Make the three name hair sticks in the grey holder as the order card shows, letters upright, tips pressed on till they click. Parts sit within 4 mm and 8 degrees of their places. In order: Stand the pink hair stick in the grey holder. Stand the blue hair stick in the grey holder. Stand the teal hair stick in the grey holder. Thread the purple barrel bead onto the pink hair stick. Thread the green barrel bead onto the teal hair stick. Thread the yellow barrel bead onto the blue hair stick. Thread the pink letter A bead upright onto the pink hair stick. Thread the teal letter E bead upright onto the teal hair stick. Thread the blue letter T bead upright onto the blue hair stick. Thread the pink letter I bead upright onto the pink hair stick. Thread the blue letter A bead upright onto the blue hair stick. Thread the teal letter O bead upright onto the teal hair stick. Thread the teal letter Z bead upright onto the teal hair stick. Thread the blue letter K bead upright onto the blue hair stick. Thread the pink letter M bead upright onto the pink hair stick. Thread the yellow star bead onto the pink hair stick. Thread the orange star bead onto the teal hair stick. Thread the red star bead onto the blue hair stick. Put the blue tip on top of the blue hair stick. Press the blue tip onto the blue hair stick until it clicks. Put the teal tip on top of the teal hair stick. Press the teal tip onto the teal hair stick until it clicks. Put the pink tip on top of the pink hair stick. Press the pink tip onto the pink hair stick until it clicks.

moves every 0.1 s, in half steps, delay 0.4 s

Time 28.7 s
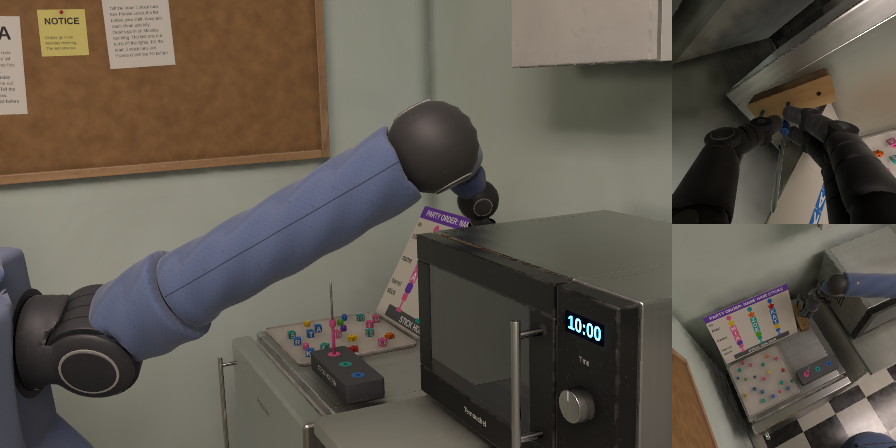C510 R574619632517595526404510525001t500487676i515507676m485514679e528521506

R452430480500492500500
R417446467500486500500
R397460460498478502500
R390470457498476502500e471484445
R390478457498474502500
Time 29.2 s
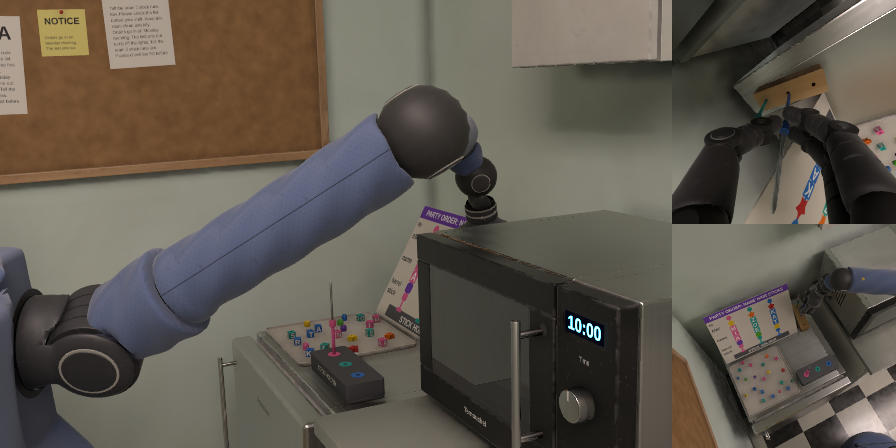C510 R572606631516595527403510523001t500487676i515507676m485514679e524516505

R388480458498472502500
R388482456498472502500
R388484456499472504500
R388486458499474504500
R390490459501476504500
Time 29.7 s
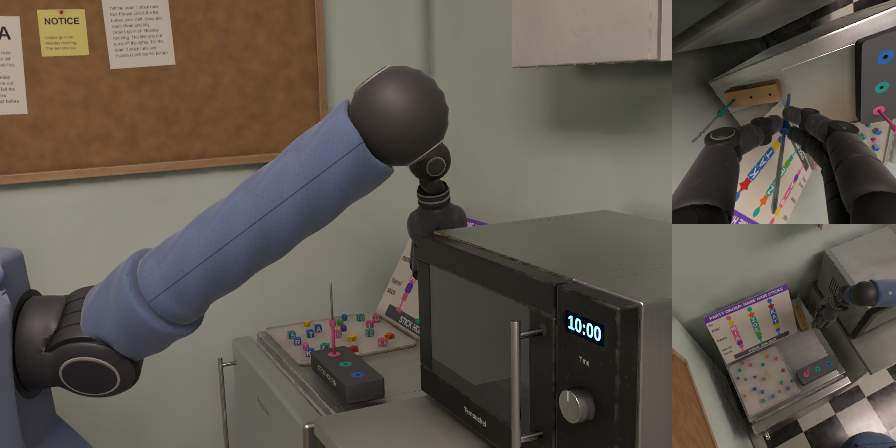C510 R544598620511595529401511503001t500487676i515507676m485514679e516510489

R403496462500480502500e497524458
R419502469498484502500e520548471
R442514480498490502500e529552485
R464524487498494502500e521536493
R480522494498496502500e512518497
